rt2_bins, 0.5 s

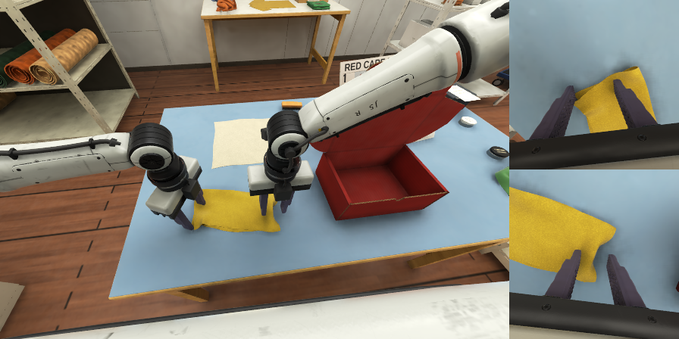R 367 -81 30, 0 0 -100, 3 -100 0, 44. L 382 135 15, 2 -1 -100, 93 -37 2, 64. Base. Head -6 52. Camera 145 -8 488, 62 -6 -78, -10 -100 0

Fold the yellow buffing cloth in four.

0 129 115 175 128 128 128 168 128 123 155 130 132 89 131 128 128 128 128 128
